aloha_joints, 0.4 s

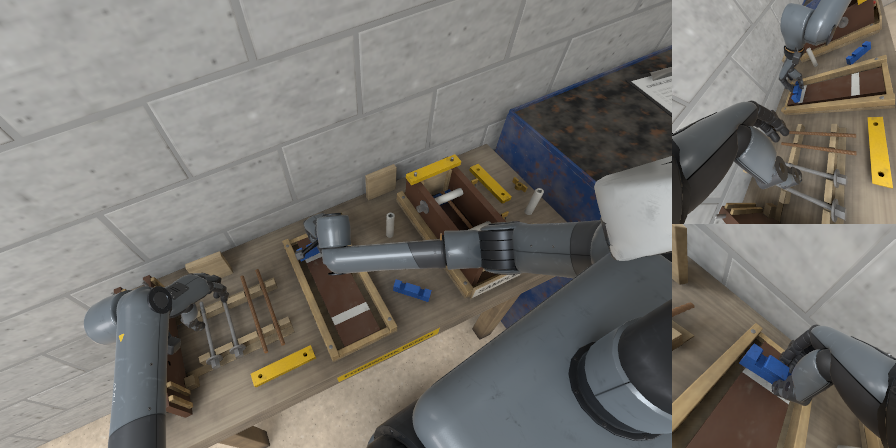R joints 36 9 -56 64 1 -62 71, 627 10 59, -1 1 -100, 99 -11 -1, 17, tips 16 29 124, 25 62 125, 6 63 124, -14 43 56. L joints 11 59 -12 104 83 -67 -40, 538 315 200, 0 0 -100, -53 85 -1, 54, tips 17 -11 124, 27 -82 125, 6 -83 125, -16 -83 121. Torso joints 824. Base. Camera 99 185 931, 52 -23 -82, -53 -84 -10
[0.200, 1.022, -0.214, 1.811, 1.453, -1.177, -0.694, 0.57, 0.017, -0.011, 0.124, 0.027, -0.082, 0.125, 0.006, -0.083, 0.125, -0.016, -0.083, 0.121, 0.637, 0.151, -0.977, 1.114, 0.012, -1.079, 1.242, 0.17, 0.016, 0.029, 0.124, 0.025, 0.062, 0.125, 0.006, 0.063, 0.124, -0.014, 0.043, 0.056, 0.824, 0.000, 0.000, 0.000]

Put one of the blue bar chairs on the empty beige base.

[0.201, 1.021, -0.214, 1.810, 1.453, -1.178, -0.694, 0.57, 0.017, -0.011, 0.124, 0.027, -0.082, 0.125, 0.006, -0.083, 0.125, -0.016, -0.083, 0.121, 0.607, 0.163, -0.975, 1.112, -0.030, -1.065, 1.290, 0.02, 0.019, 0.050, 0.117, 0.024, 0.050, 0.121, 0.006, 0.054, 0.121, -0.013, 0.043, 0.056, 0.824, 0.000, 0.000, 0.000]
